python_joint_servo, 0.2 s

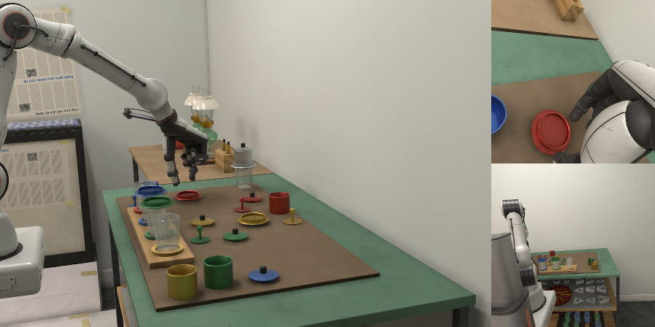R joints -25 12 110 10 27 -36, 599 290 864, 1 -5 -100, 77 64 -2, 32, tips 21 30 177, 21 104 178, 9 62 105, -14 57 94, -30 55 85. Torso joints 379. Base. Camera 307 -1441 1270, 26 94 -21, 96 -28 -3
arm.servo_j([-0.433, 0.203, 1.926, 0.178, 0.464, -0.633])
arm.gripper.move(0.032)
arm.move_thumb(0.021, 0.030, 0.177)
arm.move_index(0.021, 0.104, 0.178)
arm.move_middle(0.009, 0.062, 0.105)
arm.move_ring(-0.014, 0.057, 0.094)
arm.move_little(-0.030, 0.055, 0.085)
torso.move(0.379)
base.move(0.000, 0.000, 0.000)

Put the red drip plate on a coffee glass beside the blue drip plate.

arm.servo_j([-0.455, 0.265, 1.907, 0.217, 0.391, -0.617])
arm.move_thumb(0.021, 0.029, 0.177)
arm.move_index(0.022, 0.104, 0.178)
arm.move_middle(0.009, 0.062, 0.106)
arm.move_ring(-0.014, 0.058, 0.093)
